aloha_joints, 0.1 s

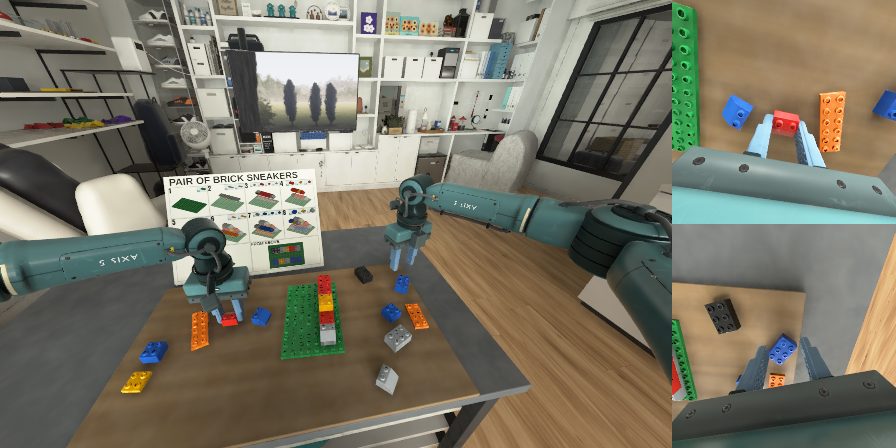R joints 93 41 -96 75 -86 86 17, 556 -262 72, 0 1 -100, 31 -95 -1, 44. L joints 96 38 -106 96 -87 77 -124, 484 169 34, 0 0 -100, 1 100 0, 31. Torso joints 312. Base. Camera 119 -14 465, 85 -13 -50, -15 -99 0
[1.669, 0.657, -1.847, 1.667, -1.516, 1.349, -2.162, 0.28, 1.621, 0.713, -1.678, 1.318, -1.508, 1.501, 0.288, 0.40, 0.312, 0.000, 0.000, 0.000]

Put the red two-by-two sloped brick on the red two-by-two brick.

[1.723, 0.640, -1.814, 1.683, -1.469, 1.409, -1.958, 0.00, 1.621, 0.714, -1.678, 1.318, -1.508, 1.500, 0.288, 0.40, 0.313, 0.000, 0.000, 0.000]
